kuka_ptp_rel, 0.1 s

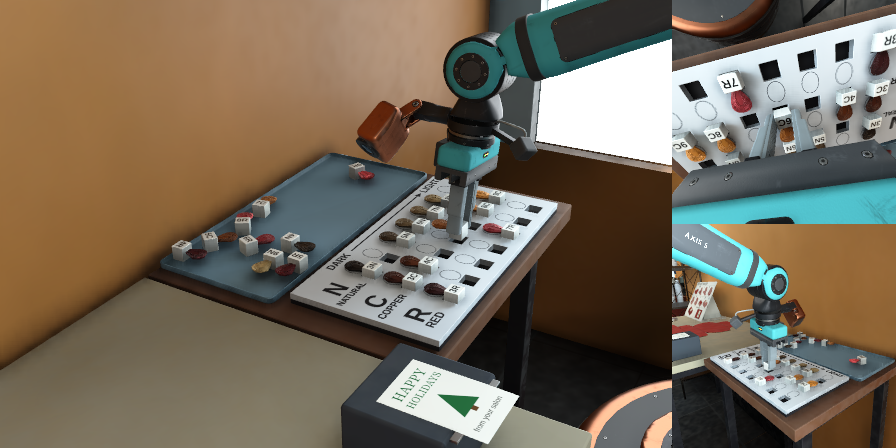R joints 12 -15 129 8 63 5, 478 -55 43, 8 12 -99, 33 93 14, 22. Base. Camera 408 996 589, 21 -86 -46, -98 -22 -3

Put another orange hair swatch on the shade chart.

PTP_REL {A1 -0.02, A2 0.16, A3 0.35, A4 0.04, A5 -0.51, A6 -0.07}
GRIP(13.9)
